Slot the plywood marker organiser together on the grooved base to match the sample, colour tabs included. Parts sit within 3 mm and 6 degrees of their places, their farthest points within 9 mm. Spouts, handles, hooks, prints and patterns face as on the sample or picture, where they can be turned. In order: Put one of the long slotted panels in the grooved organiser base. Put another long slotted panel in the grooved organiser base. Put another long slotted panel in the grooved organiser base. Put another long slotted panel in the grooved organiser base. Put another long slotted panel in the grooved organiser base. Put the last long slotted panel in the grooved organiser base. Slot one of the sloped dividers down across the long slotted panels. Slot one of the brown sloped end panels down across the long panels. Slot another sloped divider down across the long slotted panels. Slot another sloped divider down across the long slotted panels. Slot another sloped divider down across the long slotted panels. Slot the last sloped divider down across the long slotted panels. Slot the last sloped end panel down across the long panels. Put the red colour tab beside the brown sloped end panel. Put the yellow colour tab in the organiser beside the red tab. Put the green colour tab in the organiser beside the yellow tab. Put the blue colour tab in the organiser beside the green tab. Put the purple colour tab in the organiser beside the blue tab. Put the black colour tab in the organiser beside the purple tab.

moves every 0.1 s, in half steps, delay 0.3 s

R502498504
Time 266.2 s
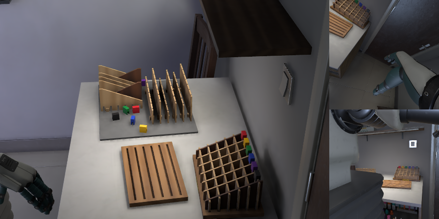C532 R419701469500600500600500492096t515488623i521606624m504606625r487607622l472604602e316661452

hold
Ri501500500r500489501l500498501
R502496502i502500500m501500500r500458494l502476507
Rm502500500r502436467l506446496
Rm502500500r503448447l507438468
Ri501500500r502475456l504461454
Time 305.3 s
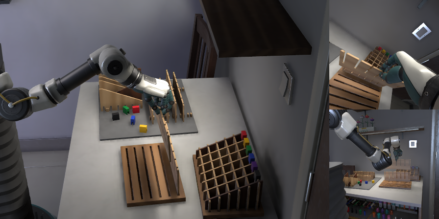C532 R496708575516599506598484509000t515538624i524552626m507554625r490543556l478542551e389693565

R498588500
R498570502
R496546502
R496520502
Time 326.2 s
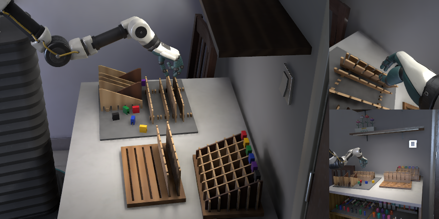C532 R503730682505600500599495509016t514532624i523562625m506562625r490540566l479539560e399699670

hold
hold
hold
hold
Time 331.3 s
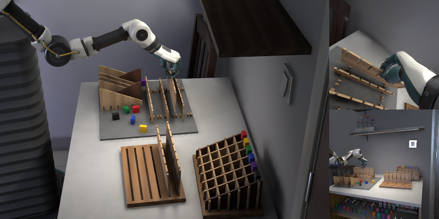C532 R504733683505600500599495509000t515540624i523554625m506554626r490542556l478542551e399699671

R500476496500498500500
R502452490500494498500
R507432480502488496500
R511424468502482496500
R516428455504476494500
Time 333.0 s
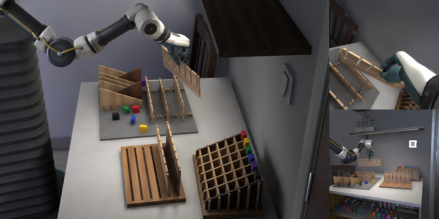C532 R512707664512599509588485544000t515540625i523554625m506554626r490543556l478542551e410689646

B496475458
R498498490 B495467445
B494461436
B493459433
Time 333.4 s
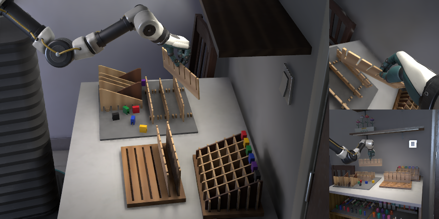C532 R510707652513599508590485540000t515540625i523554625m506554626r490543556l478542551e407688635

B493461436
B494466443
B496475457
B497484472
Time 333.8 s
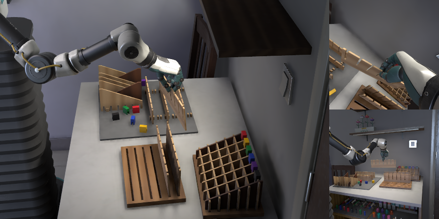C532 R500708601514599506596485522000t515540625i523554625m506554626r490543556l478542551e394689605

hold
hold
hold
hold
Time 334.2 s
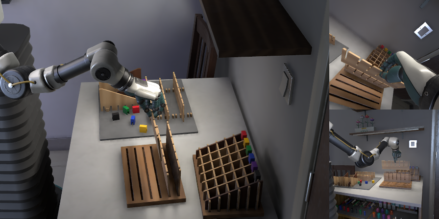C532 R488708574515599505598485511000t515540625i523554625m506554626r490543556l478542551e386689594

hold
hold
hold
hold
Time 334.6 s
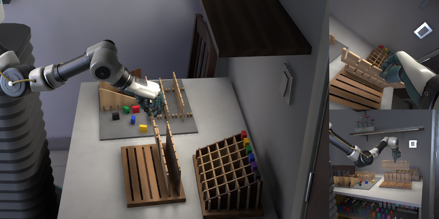C532 R489707576514599504598485512000t515540625i523554625m506554626r490543556l478542551e387689594

hold
R498520504
R498548502
R498578500
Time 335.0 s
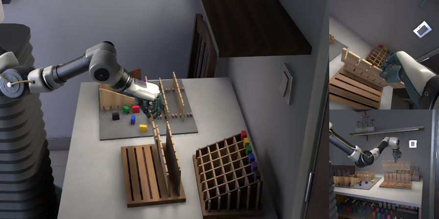C532 R488708575514599505598485512000t515540625i523554625m506554626r490543556l478542551e387689593

R498590500t500517493m499491496
R498596502
R498590502
R498568502
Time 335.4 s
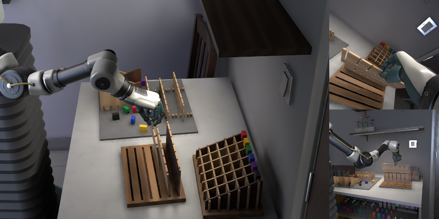C532 R489720575514599505598485512000t515540625i523554625m506554626r490543556l478542551e384692595

R496544502
R496520502
hold
hold
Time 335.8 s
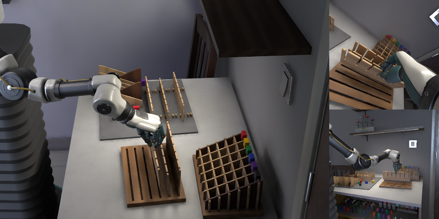C532 R489737575514599505598485512000t515540624i523554625m506555626r490543556l478542551e384693598

hold
hold
hold
hold
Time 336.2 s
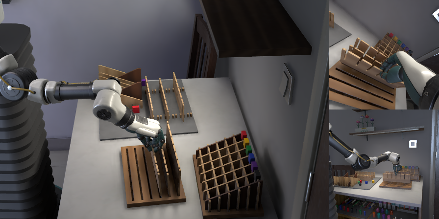C532 R488739575515599505598485512000t515540624i523554625m506555626r490543556l478542551e384694598

R498500500500504498500
R496504500500506494500
R496506500
R498504500
hold
R498500502
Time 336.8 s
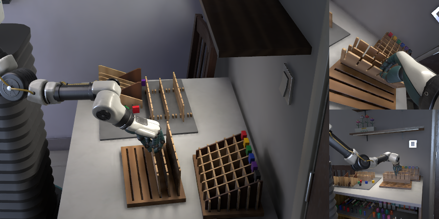C532 R488741575517599504598483509000t515540624i523554625m506555626r490543556l478542551e382695598

hold
hold
hold
hold
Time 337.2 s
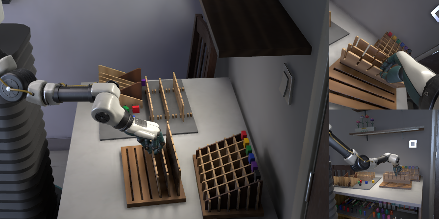C532 R488741574517598504598483509000t515540624i523554625m506555626r490543556l478542551e383695598

hold
R500504498504502494500t502523490i498489495m500487493
R500510494507502486500t502524490i498488495
R496512494507500484500
R494512498503500486500t501524489m497487493
R496514502499500484500
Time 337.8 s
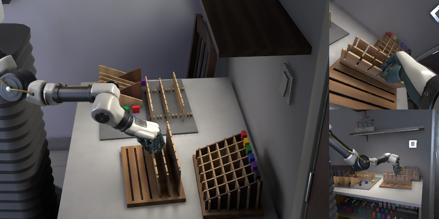C532 R489742574520598506598479508000t515540624i523554625m507554626r490543556l478542551e381695597

R494518504497502484500
R494520506495502482500
R494520506495500482500
R494522506496500488500
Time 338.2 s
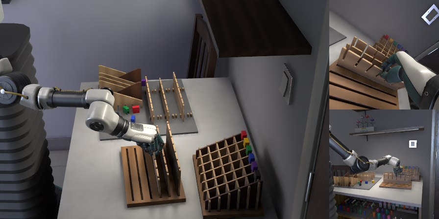C532 R489743574532595507594468507000t515541624i524554625m506555626r490543556l478542551e377698596

R498518504t501522491i496486494m499484492
R498516504498500502500
hold
hold
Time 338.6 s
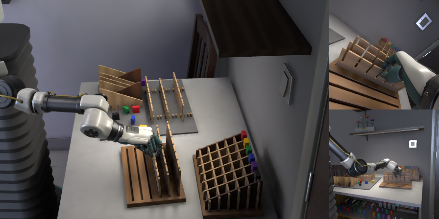C532 R489745575542591504590458508000t515542623i524555626m506556626r490543556l478542551e373700597

hold
hold
hold
Rt502520491i498485493m497483490
hold
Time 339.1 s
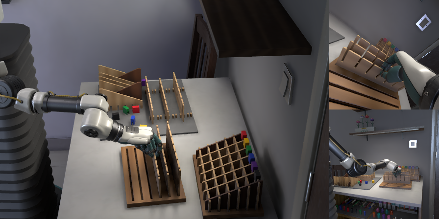C532 R489745575541591504591459508000t515543624i523556626m508556627r490543556l478542551e374700597

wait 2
R496504504t501515494i497489496m496486493
R494496502t500505498i499496499m498495498
R496494502t500499500i500501500m500501500
R496494502t500497500i500503500m501503500
R496492504t500496500i500505500m501505499
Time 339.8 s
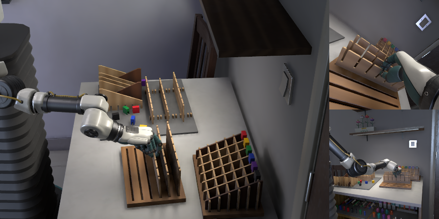C532 R488745575541591504591459508000t516542624i525555626m509556626r490543556l478542551e373701597

R498486504t499491500i500507499m500508498r500498503l501498502
R498464504t499493500i499506499m498505498r500499503l500499503
R498444508500504502500i499502500m498502500r500498507l501498506
R503444522498514510500m498499500r500500504l500499504
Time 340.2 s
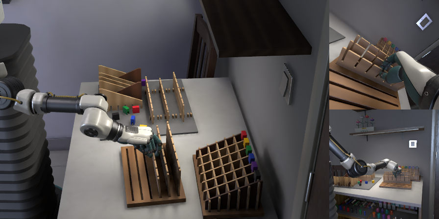C532 R488745575540592504591460508007t516538624i525560626m510560626r490543556l478542551e372701597

R508456536499524518500m499498500r500499503
R512468544501530520500i500499500r500500502l500500502
R514476545501532522500t500499501m499499500
R512484544501532522500r500500502
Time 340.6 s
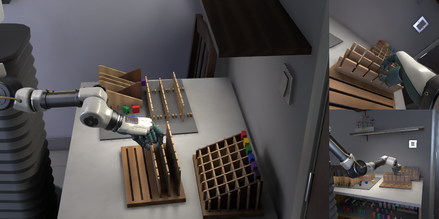C532 R488736577536593501593464502016t515532624i524563626m507563625r490541562l479540557e374702601

R510484540503530522500r500500502l500500501
R510486540505530522500l500500501
R510486540505530520500r500499501
R508486536505526516500
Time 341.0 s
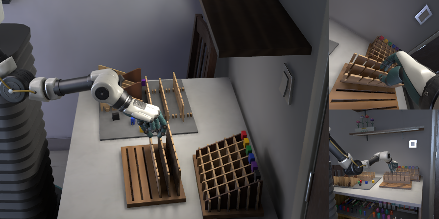C532 R491732586521598496596479480016t515531625i524563625m506562625r490541564l478540558e382700614

R505488528505520514500
R503494514502510508500
R500496506
hold
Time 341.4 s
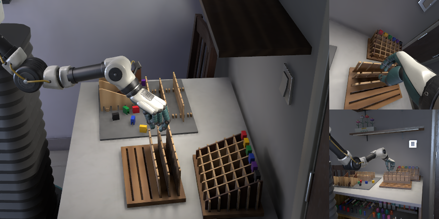C532 R492730593507600498592493461016t515531625i524563625m506562625r490540566l478540559e390695622

hold
B500500503
B500500513
B500500528
